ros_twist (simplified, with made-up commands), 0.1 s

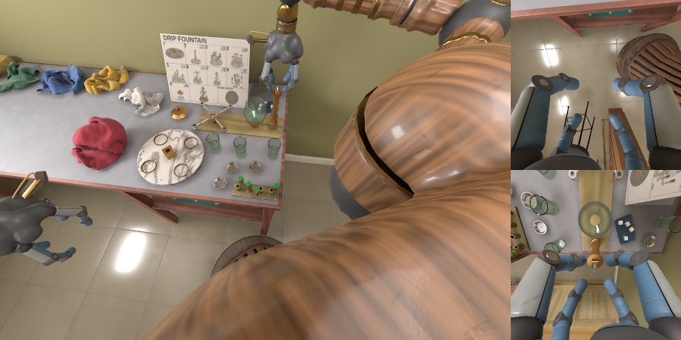R 571 -465 1118, 0 0 -100, 8 -100 0, 55, tips 0 -38 179, 37 0 179, 0 37 179, -37 0 179. L 460 359 1050, 0 0 -100, 0 -100 0, 90, tips 0 55 179, 55 0 179, 0 -55 179, -55 0 179. Base. Camera 89 -36 1605, 39 -26 -88, -55 -83 0

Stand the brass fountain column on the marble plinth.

right_twist: {linear: {x: 0.002, y: 0.000, z: -0.086}, angular: {x: 0.00, y: 0.00, z: 0.00}}
right_gripper: {position: 0.055}
right_thumb: {thumb_x: 0.000, thumb_y: 0.000, thumb_z: 0.000}
right_index: {index_x: 0.000, index_y: 0.000, index_z: 0.000}
right_middle: {middle_x: 0.000, middle_y: 0.000, middle_z: 0.000}
right_ring: {ring_x: 0.000, ring_y: 0.000, ring_z: 0.000}
left_twist: {linear: {x: 0.000, y: 0.000, z: 0.000}, angular: {x: 0.00, y: 0.00, z: 0.00}}
left_gripper: {position: 0.090}
left_thumb: {thumb_x: 0.000, thumb_y: 0.000, thumb_z: 0.000}
left_index: {index_x: 0.000, index_y: 0.000, index_z: 0.000}
left_middle: {middle_x: 0.000, middle_y: 0.000, middle_z: 0.000}
left_ring: {ring_x: 0.000, ring_y: 0.000, ring_z: 0.000}
cmd_vel: {linear: {x: 0.000, y: 0.000}, angular: {z: 0.00}}
